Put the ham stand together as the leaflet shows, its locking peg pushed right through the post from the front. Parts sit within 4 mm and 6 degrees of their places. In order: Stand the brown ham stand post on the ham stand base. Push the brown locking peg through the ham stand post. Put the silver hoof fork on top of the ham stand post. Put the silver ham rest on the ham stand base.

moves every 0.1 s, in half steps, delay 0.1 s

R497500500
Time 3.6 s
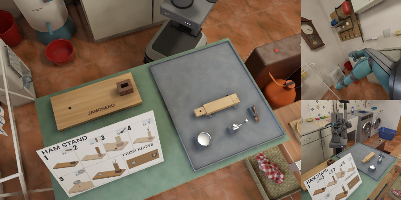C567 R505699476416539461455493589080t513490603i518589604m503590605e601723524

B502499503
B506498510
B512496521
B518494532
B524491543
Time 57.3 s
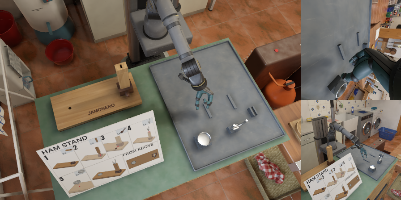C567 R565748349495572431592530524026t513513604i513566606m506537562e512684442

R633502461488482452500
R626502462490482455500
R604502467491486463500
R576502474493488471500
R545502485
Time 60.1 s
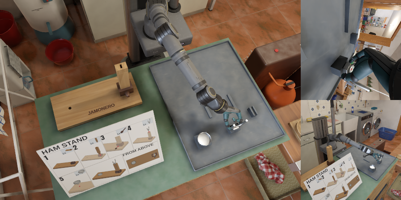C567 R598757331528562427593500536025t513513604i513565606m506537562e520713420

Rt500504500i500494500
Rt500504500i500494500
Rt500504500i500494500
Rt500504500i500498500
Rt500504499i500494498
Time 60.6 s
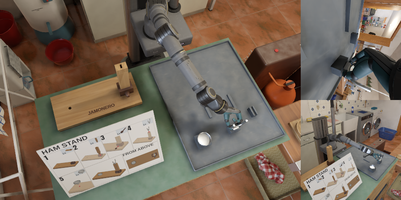C567 R598757330528562427593500536015t513519605i513557606m506537562e521714419

Rt501512497i502486496m500500498
Rt501519494i503479492m500500497
Rt502521493i504478492
Rt502522493m500500497
Ri503478492m500500497
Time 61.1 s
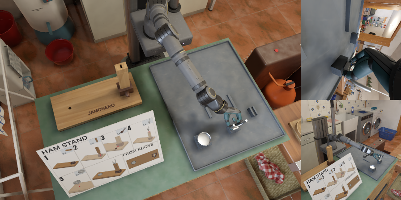C567 R598757330528562427593500536012t513521604i516556605m506537559e521714419

hold
Rm500500497
hold
hold
R499474498m500500498
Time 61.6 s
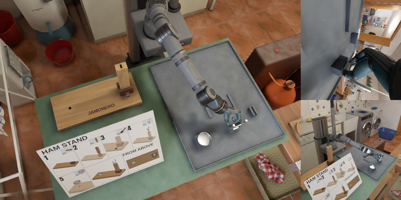C567 R598757330528562427593500536013t513521604i513555605m506537555e521714419

R494452500500502500500
R482430500500506500500
R462422502500512500500
R431420499500522500500
R403422502500532500500
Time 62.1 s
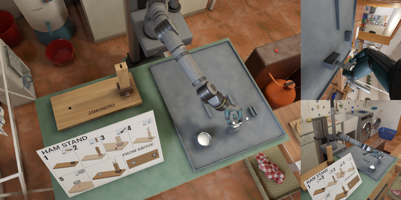C567 R595748330526562426595500533012t515521604i513556605m506537554e520709421

R386424506500538500500
R377428511500542500500
R371428517500544500500
R368430519500546500500
R368432522500546500500t499521493m500501499
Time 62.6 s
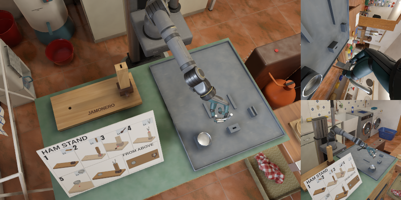C567 R573734332507562421600499508012t515521604i513555605m506537553e510693432

R368432525500546500500
R369434529500546500500
R369434532500548500500
R370434536500548500500
R370434539500548500500
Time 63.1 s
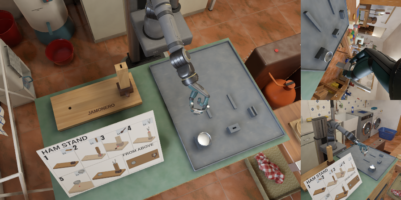C567 R547721337483561423597499477013t513521604i513555605m506538553e507680450

R371436544500548500500
R371436546500548500500
R372438551501550502500
R373440555501550502500
R376442558500550500500
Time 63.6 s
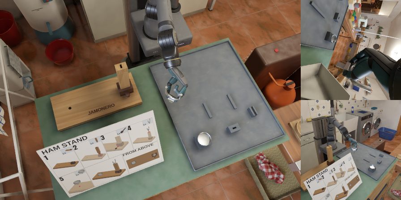C567 R522709346460561432585499448013t513521604i513555605m506538553e510674466

R375444561500550500500
R376444565500550500500
R376446568501550502500
R379448571500550503500
R380452575501548502500
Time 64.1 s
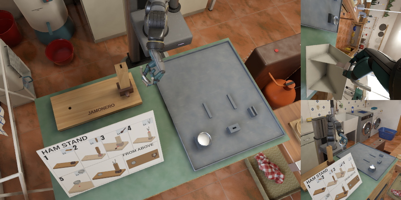C567 R495698360438561450562499422013t512521604i513555605m506538553e514673480

R387456577500546500500
R396464575500544500500
R418480564500536500500
R440498547501528502500
R464510529
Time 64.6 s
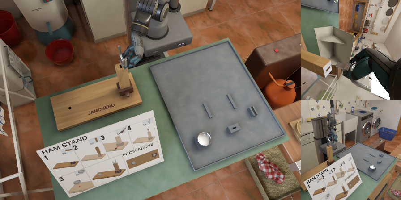C567 R478692373428561467541498409013t512521604i513555605m506538553e518673487

R481514514
R493512504
hold
hold
hold
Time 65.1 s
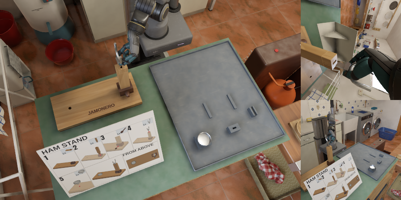C567 R474694376426561471536499407013t512521604i513555605m506538553e519673488

R500500500
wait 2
R502502499499502498500
R504506499499504496500
R504510499
R504512499
R502514499
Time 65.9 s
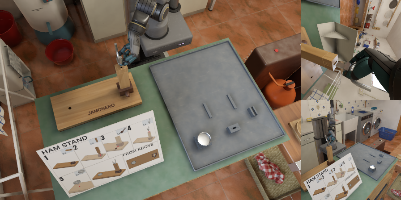C567 R475695376427562472535498406013t512521604i513555605m506538553e519674488

R502514499
R499514498
R499514498
R499514498
R502514499
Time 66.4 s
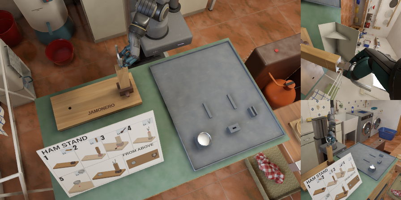C567 R475698376427562472534498406013t512521604i513555605m506538553e520674488

R502514499t502521493
R502514499
R499514498
R499514498
R499514498
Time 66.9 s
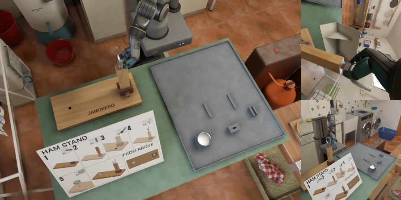C567 R475701376427562472534498406013t513521604i513555605m506538553e520674489

R502514499
R502512499
R502510499
hold
hold
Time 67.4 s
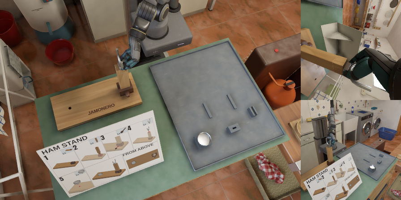C567 R475703376427562472534498406013t512521604i513556605m506538553e520674489

R499504498
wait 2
R500502500500500500500t502511497i502489497
R500498500t500499500i500499500
Ri500501500
Rt500499500i500501500
Rt500499500i500502500
Rt500498500i500502500
Rt500494500i500507500m500499504
